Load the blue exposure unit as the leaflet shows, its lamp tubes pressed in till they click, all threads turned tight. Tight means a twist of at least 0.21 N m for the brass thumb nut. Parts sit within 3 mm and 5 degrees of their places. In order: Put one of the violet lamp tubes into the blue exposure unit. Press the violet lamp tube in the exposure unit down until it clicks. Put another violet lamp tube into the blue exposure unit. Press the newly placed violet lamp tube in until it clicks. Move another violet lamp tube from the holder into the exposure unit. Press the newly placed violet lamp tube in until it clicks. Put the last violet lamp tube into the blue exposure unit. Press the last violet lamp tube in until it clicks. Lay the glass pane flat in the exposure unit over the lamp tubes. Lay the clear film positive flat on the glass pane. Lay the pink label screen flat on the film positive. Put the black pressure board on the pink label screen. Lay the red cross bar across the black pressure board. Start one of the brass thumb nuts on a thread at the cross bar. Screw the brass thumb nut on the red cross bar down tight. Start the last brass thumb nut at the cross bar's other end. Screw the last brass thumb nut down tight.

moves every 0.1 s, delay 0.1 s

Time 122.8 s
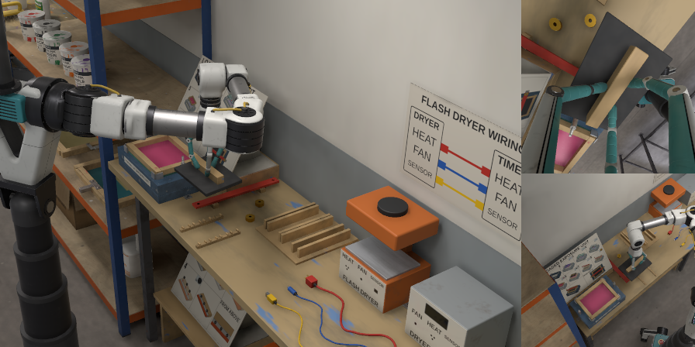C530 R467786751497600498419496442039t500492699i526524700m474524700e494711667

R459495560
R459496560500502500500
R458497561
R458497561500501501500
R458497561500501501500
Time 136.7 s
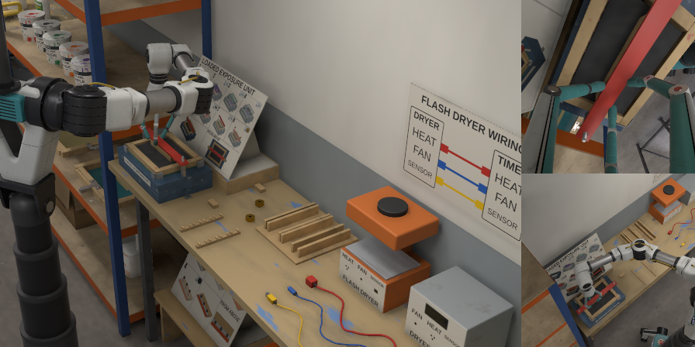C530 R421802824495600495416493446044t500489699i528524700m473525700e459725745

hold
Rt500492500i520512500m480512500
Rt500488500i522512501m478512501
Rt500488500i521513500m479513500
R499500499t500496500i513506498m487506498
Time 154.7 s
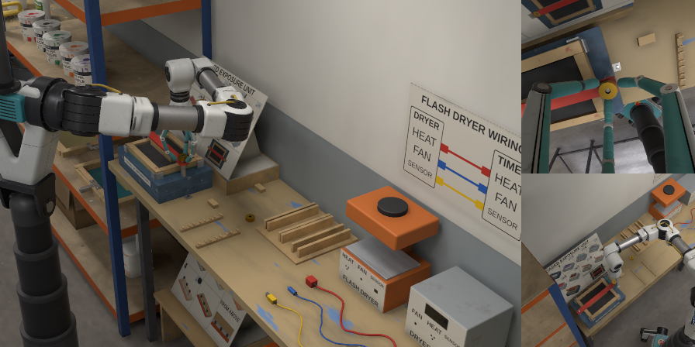C530 R445797784500600501486501401034t500477699i520512699m480512699e486725705

R498499500499417499500t500499500
R498499500500417499500
R499498499500417499500
R499499499500418500500
R499498499499418500500
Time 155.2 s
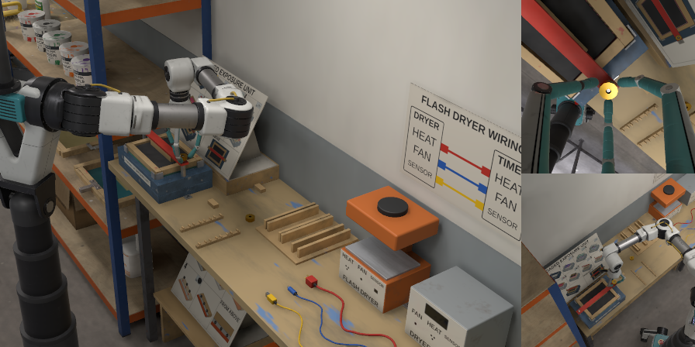C530 R445797784501600500583500445035t500476699i521512699m480512699e486723706

R499499500499418500500
R498499500499417499500e502492499
R498499499500417500500
R498498499500417500500
R499499499499418500500
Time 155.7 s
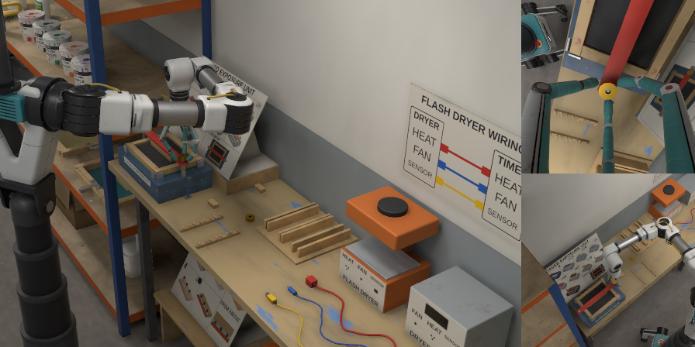C530 R445797784501600500586499551035t500476699i521512699m480512699e487721706

R499498500500418500500
R499499500500418500500
R498499499500423500500
R498499499500444500500
hold
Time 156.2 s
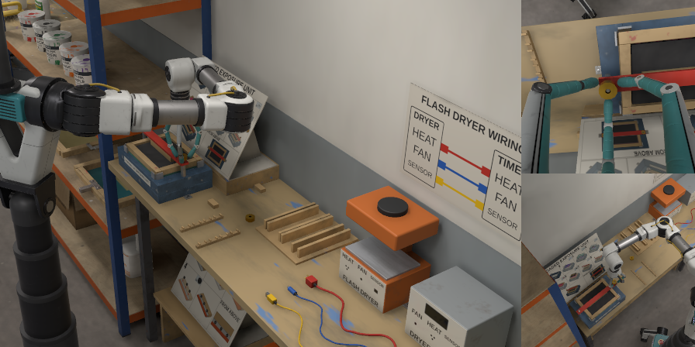C530 R445797784500600501495499600035t500476699i521512699m480512699e487719706

hold
hold
hold
hold
R499498499500501499500t500505500i496498500m504497500
R499499499500504499500
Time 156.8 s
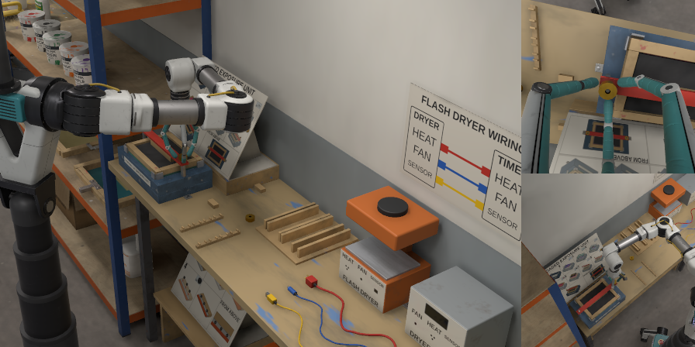C530 R445797784500600500477499597035t500476699i520512699m480512699e487719706

R499499499500508500500t500505500i496498500
R498499499500515500500t500505500i496497500m504498500
R499499500500533500500t500503499i497498499m503498499
R498499500500552500500t500508497i489494496m511493496e500499500
R498499500500567500500t500514494i481490492m518488492
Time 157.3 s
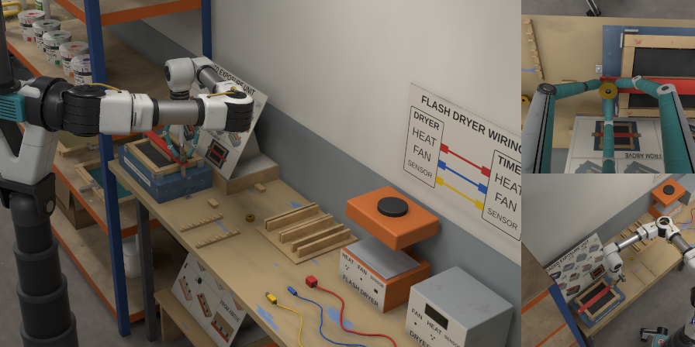C530 R446797784500600500498500600026t500481700i517509700m484511700e487719706

R498499499500573500500t500516494i479489491m520486491
R498498499500576500500i480490492m519486492
R498498499500576500500
R498498499500577500500
R499498499500577500500
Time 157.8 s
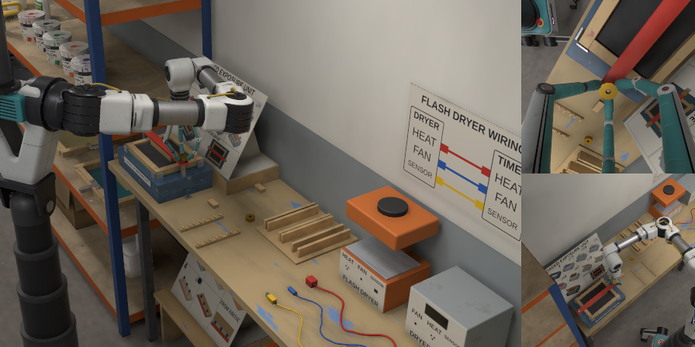C530 R445797784500600500583500556023t500483698i515509699m485510699e487720706

R499498499500577500500
R498498499500577500500
R498498499500577500500
R498498499500577500500m518485492
R498498499500576500500
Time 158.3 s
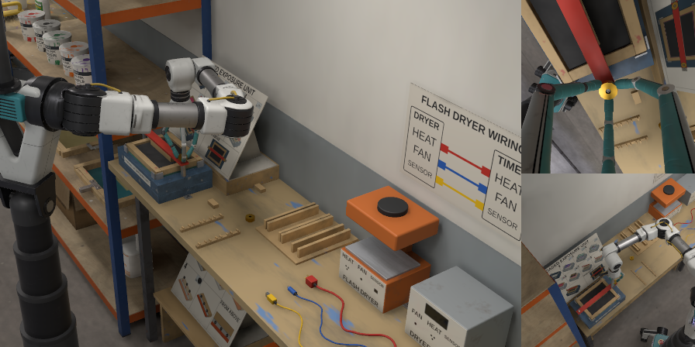C530 R445797784500600500590500457023t500483698i516509699m485510699e486722706

R498498499500576500500e500503498
R498498499500577500500
R498498499500577500500
R498498499500577500500
R498498499500577500500
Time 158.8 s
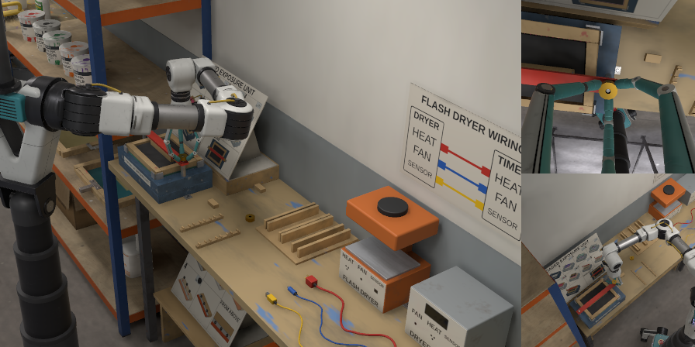C530 R445797784499600500508500400023t500482698i516509699m485510699e486724705

R498498499499577500500m517484492
R498498500499577500500
R498498500500576500500
R498498500500576499500e500503498
R498498500500577499500
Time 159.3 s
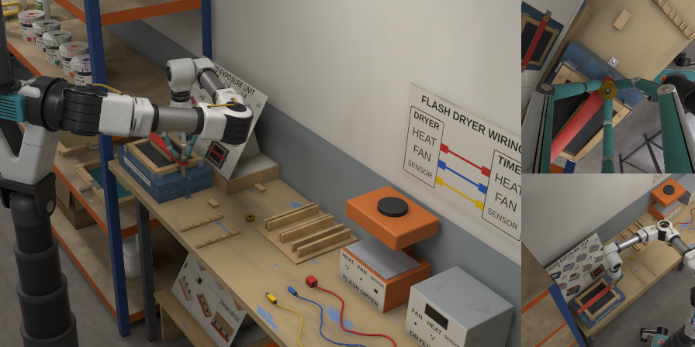C530 R445797784499600500418499443023t500482698i515509699m485509699e486727705

R499498500500577500500
R499498500500577500500
R499498499500577500500
R498498499500577500500
R498498500500573500500
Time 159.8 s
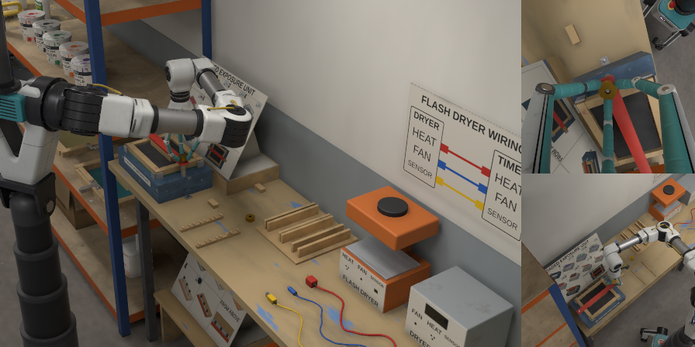C530 R445797784500600500409500542023t500482698i515509699m484509699e485729705

R499498499500554500500
hold
hold
hold
hold
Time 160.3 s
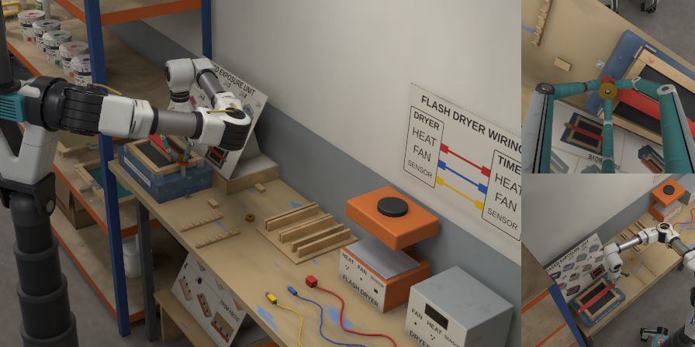C530 R445798784500600501446499584023t500482698i515509699m484509699e485731705

hold
R499498499500496500500t500508498i490494497m509492497
R499498499500489500500t500499500i500500501m500500501
R499498499500470500500i501500500m499500500
R499498500500450500500t500498500i501500500m499501500
R499499500500434499500t500498500i502500499m499501499e503491500
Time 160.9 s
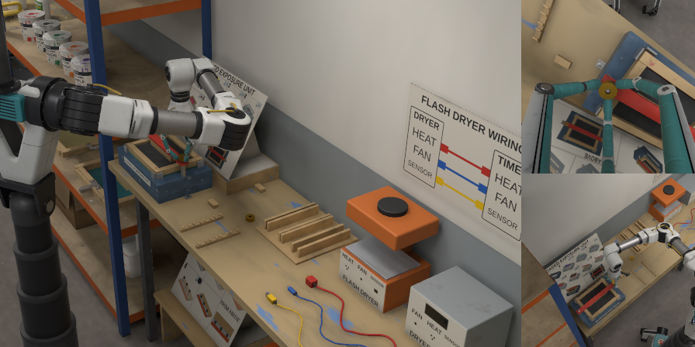C530 R445797784500600501438499578027t500481699i516511700m483509700e485731704

R499498500500426499500m499501499
R498499499500424499500
R498498499500423500500
R498499499500423500500
R499498500500423500500t500499500i501500500m499501500
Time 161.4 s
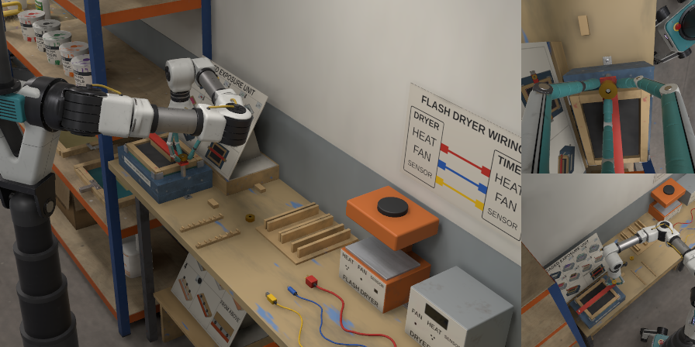C530 R445797784500600500400500495030t500479699i518511699m481510699e486728705

R499499500500423500500
R499498500500423500500i502501501m499501501
R499499499500423500500t500499501m499501501
R499499499500423500500
R499499499500423500500t500499500e502492499
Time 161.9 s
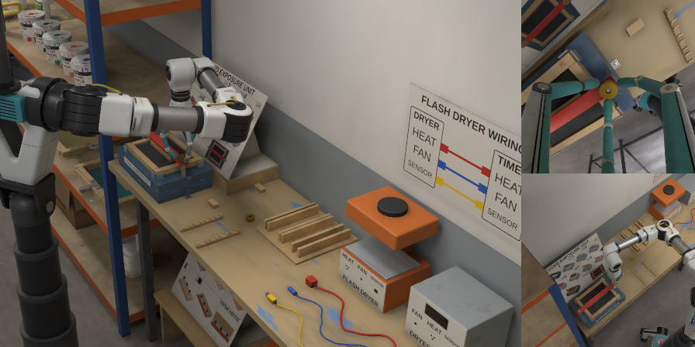C530 R446797785499600500455500411033t500477699i520512700m480512699e486726705

R498498500500423500500t500499500
R498498499500423500500
R498499499500423500500
R499499499500423500500
R499499499500423500500
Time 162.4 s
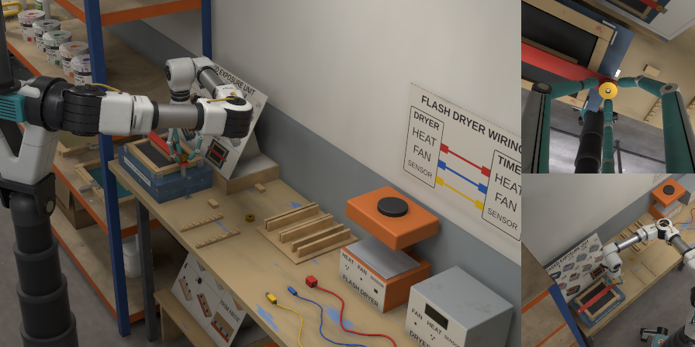C530 R446797784500600499554499416035t500476700i520512700m480512700e486723706

R499498500500423500500
R498498500500423500500
R498498500500423500500
R498499499500423500500
R499499499500423500500
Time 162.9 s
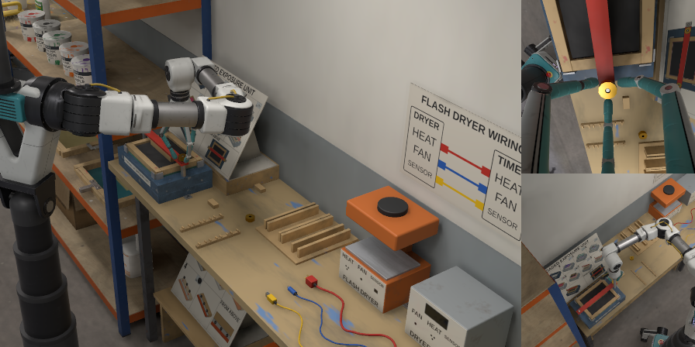C530 R446797784501600499600499505035t500476700i520512700m480512700e486722706

R499499499500422500500e502492498
R499499499500422500500
R498498500500423500500
R498499499500423500500
R498499499500427500500
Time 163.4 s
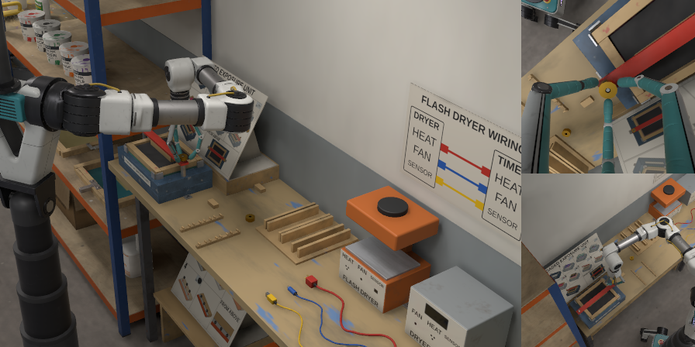C530 R446797784501600500536499593035t500476700i520512700m480512700e487719706

R499499499500446500500
R499498500500469500500
hold
hold
R498499499
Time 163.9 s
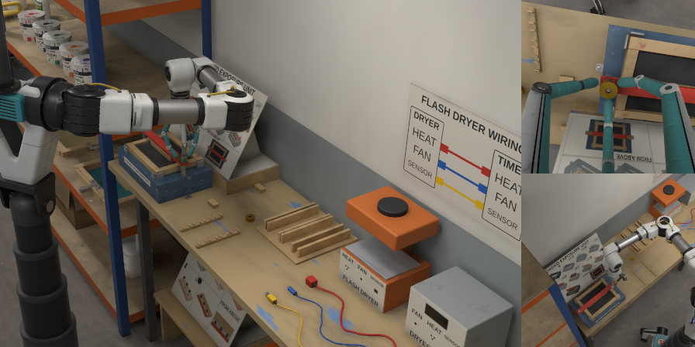C530 R446797784500600501479499598035t500476700i520512700m480512700e487718706

hold
Rt500505500i495497500m504497500
R499499499500502500500
R499499500500505500500t500505500i495497500m504497500
R499499500500510500500t500501500i499499500m505498500
R498499500500524500500t500502499i497498499m502499499
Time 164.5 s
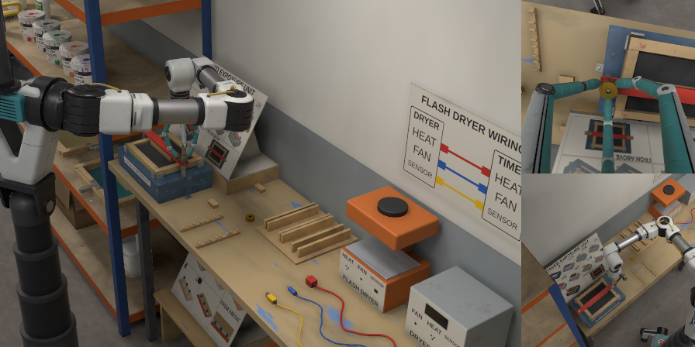C530 R446797784500600501480499598027t500480700i517510700m483510700e487718706

R498499500500543500500t500508497i489494496m509495497
R498499499500560500500t500513495i482492493m514491494
R498499500500570500500t500513496i483493494
R499498500500575500500m513490495
R499498500500576500500m514490495e500502499
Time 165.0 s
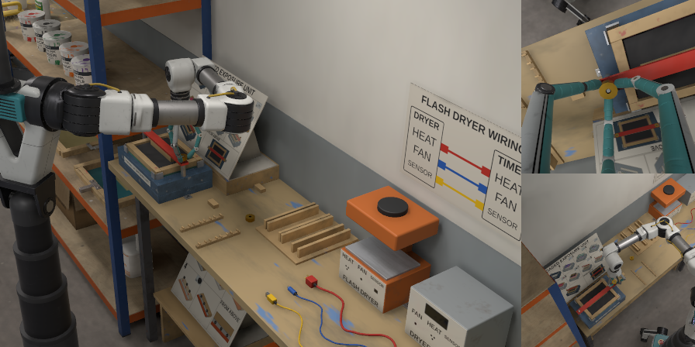C530 R445797784500600500536500593024t500482699i516508699m485510699e487720706

R499498500500577500500i483493494m514489494
R499498500500576500500t500513497i481493494m515489494
R499498499500576500500t500514496i480492493m517488493
R499498499500576500500m517488493
R499499499500577500500t500515495i480492493m518488493
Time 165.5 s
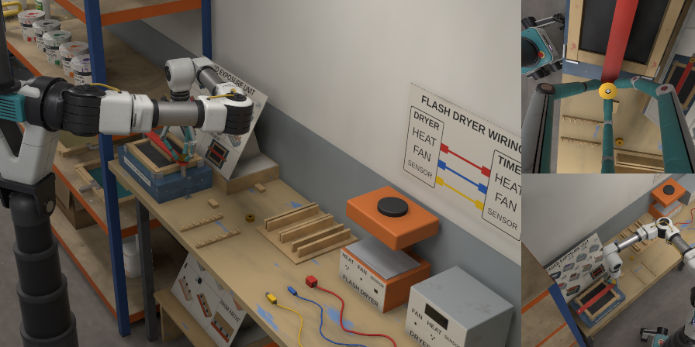C530 R445797785500600500599500517023t500482699i516508699m484509699e487721706

R499498499500577500500m518487492
R499498499499577500500t500516495i478492492m520486492
R499498499499576500500
R499498499500576500500e500503498
R499498499500576499500m520486491
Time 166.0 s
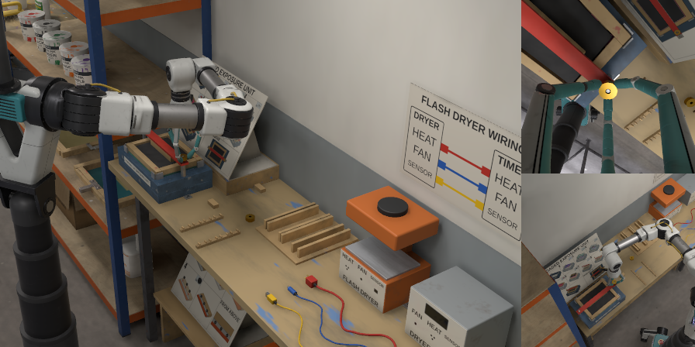C530 R446797785499600499565500424023t500482699i515508699m484509699e486724706

R498498499500576499500
R498498499500577500500
R498498499500577500500
R498498499500577500500
R498498499500576500500
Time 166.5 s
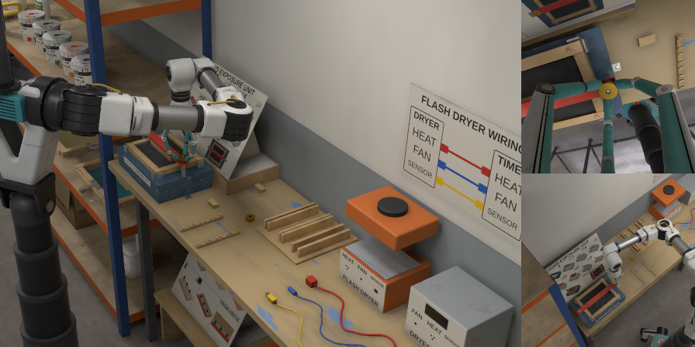C530 R446797784499600500457500410023t500482699i515508699m484509699e486726705

R498498499500576500500
R498498499500576500500e500503498
R498498500500576500500
R498498500500577500500
R498498500500577500500
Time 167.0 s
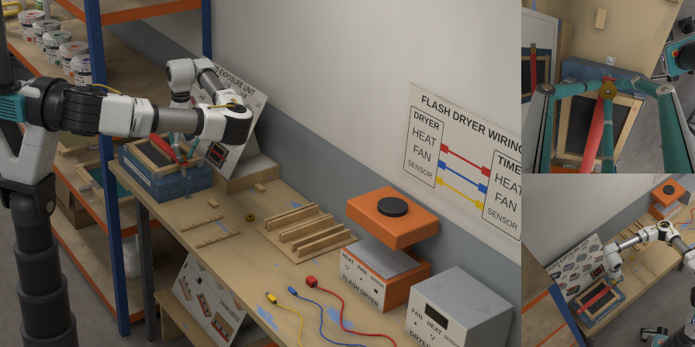C530 R446797784499600500402500480023t500482699i515508699m484509699e486728705

R498498500500577500500
R499498500500576500500
R499498500500564500500
R499498500500542500500
hold
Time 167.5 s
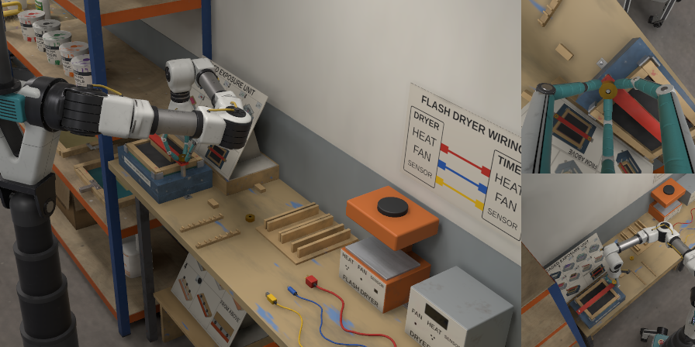C530 R446798784500600501432499573023t500482699i515509699m484509699e485730705

hold
hold
hold
R499498500500496500500t500512496i483494494m515489493
R499498500500489500500t500504499i494498498m505496498
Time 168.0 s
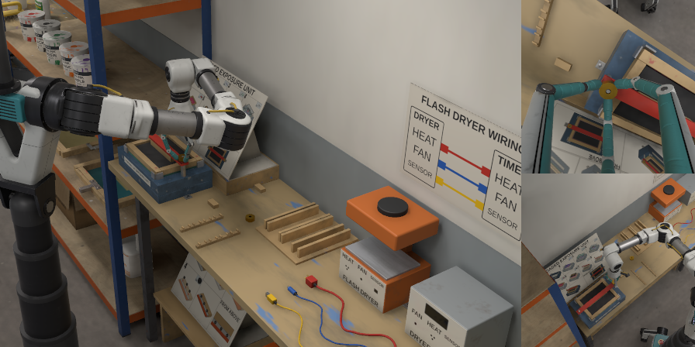C530 R445798784500600500446500584023t500482699i515509699m484509699e485731705

R499498500500469500500t500499500i501500500m499500500
R499498500500449500500t500499500i501500500m499501500
R499499500500434500500t500499500i502500500m499502500
R498499499500427499500t500498500i502500500m499502500e503491498
R499500498500424499500t500497500i502500500m498502500
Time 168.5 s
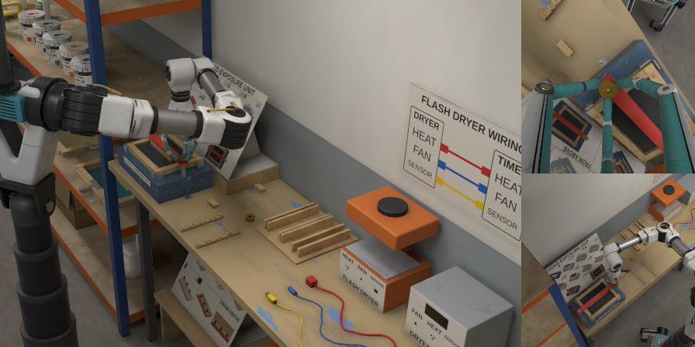C530 R446797785499600500410499544028t500480699i518511700m482510699e485729705

R499499499500423500500i502500500
R499499499500423500500i502501500m498501500
R498499499500423500500
R498499499500423500500t500499500
R498498499500423500500
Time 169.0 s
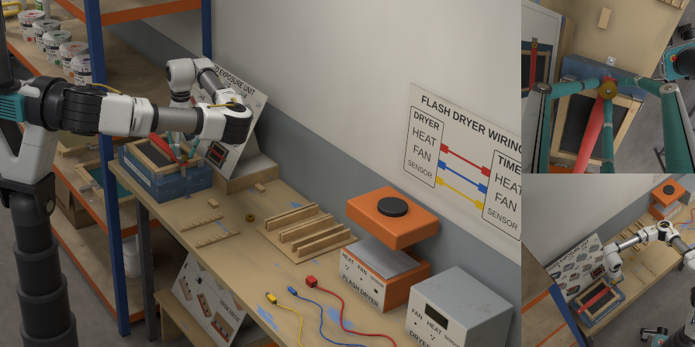C530 R446798784499600500411500454034t500477699i520511700m480511699e486727705

R499498500500423500500
R499499500500423500500
R499499499500423500500
R498499499500423500500e502492500
R498499499500423500500
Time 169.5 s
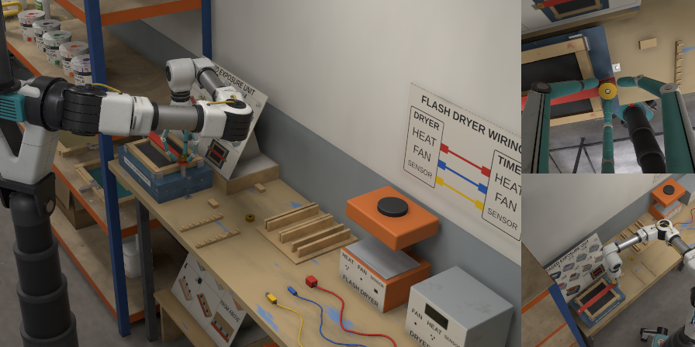C530 R446797784500600499506499400035t500476699i521511700m479512699e486725706

R498499499500423500500
R499498500500423500500
R499498500500423501500
R499499500500423501500
R498499499500423500500
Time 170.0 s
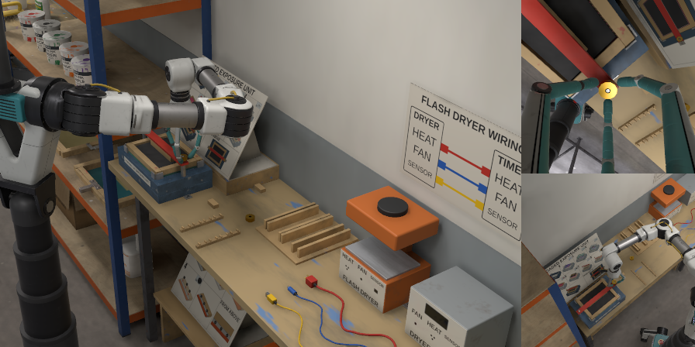C530 R446797784500600499584499446035t500476699i521511700m479512699e486722706

R498499499500423500500
R498498499500423500500
R499498499500423500500
R499499499500423500500e502493498
R499499499500423500500
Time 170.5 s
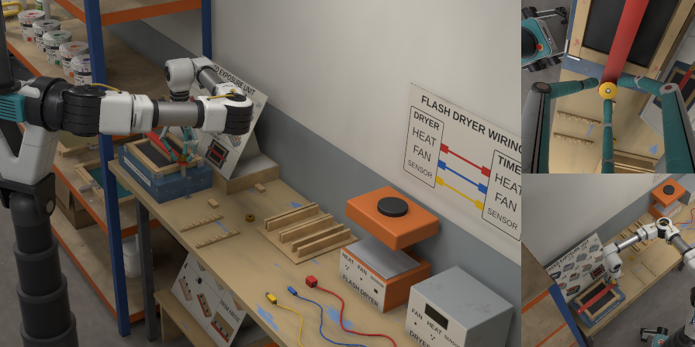C530 R446797784501600500589500546035t500476699i521511700m479512699e487721706

R498499500500423500500
R498499500500423500500
R498499500500427500500
R499498499500446500500
R499498499500468500500
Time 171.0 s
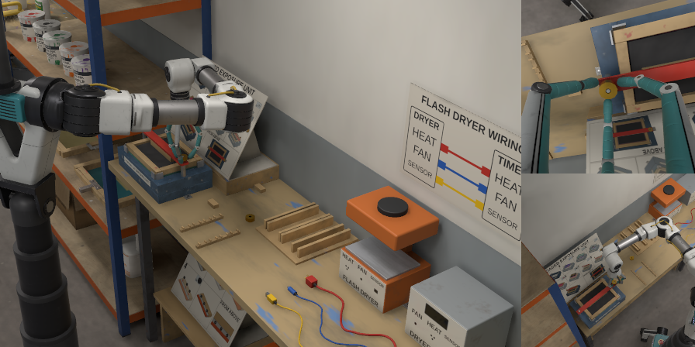C530 R446798784500600500505500600035t500476699i521511700m479512699e487719706

hold
hold
hold
hold
R498499500500502500500t500504500i495498500m504498500
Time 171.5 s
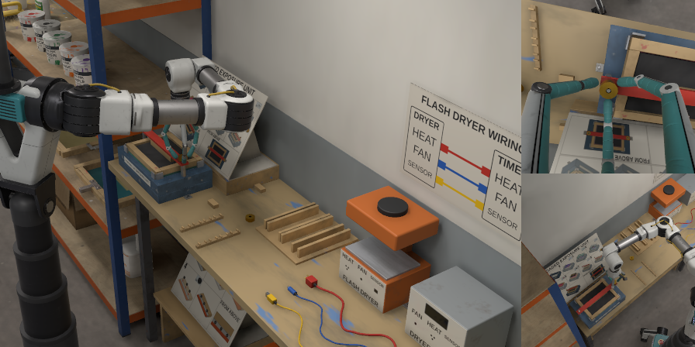C530 R446797784500600500477500597035t500476699i521511700m479512699e487719706

R498499500500504500500
R498499500500508500500t500504500i495498500m504498500
R498499499500515500500t500504500i499500499m504498500
R499499499500533500500t500504500m501500500
R499499499500552500500t500503499i494497498m505497498
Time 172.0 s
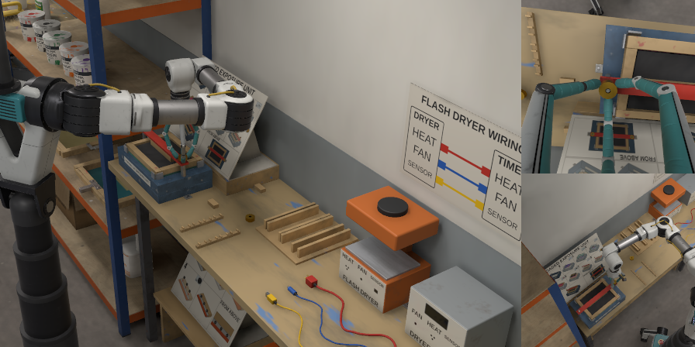C530 R446797784500600500488500599027t500481699i517510700m483510700e487719706

R498499499500567500500t500507497i487492496m511492496
R498499500500573500500t500510496i483490494m514489494
R498499499500576500500i484491495e500503498
R498499499500576500500t500510497m514491495
R498498499500577499500t500511497i484491495
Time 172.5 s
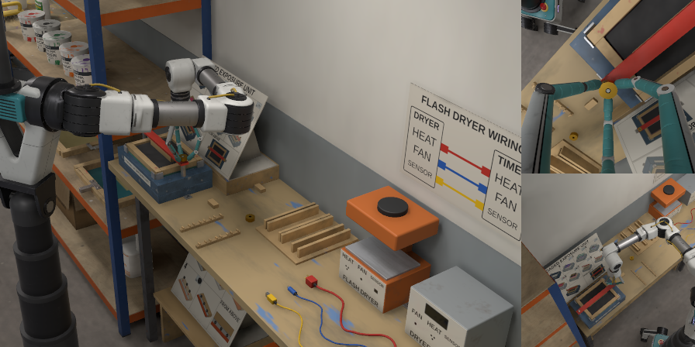C530 R446798784500600500570500571024t500482699i516509699m484509699e487720706

R498498500500576500500i483491494m516490494
R498499500500577500500t500513496i480489493m517488493
R499499500500577500500t500514495i479489492m519488492
R499499499500577500500t500515495i479488492m520487492
R499498500500576500500e500503498
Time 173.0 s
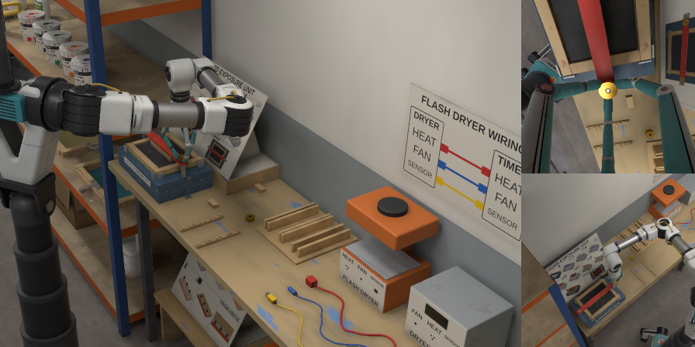C530 R446798784500600500597500476023t500482698i515509699m484509699e487722706

R499499499500576500500
R499498500500576500500
R499499500500577500500
R499499500500577500500
R499499500500577500500
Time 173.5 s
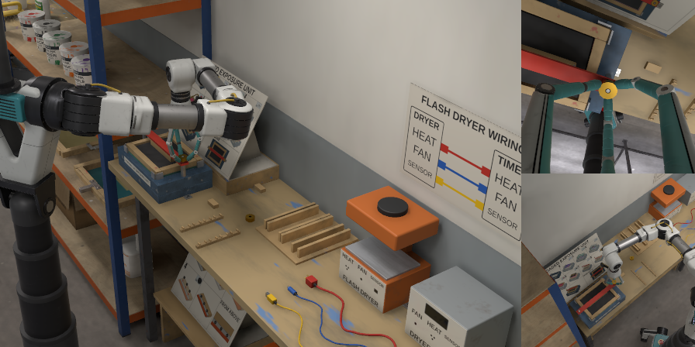C530 R445798784499600500528500404023t500482698i515509699m484509699e486724705

R499498499500577500500
R499498499499577500500e500503498
R499498499499576500500
R499499499500576500500
R499499499500576499500
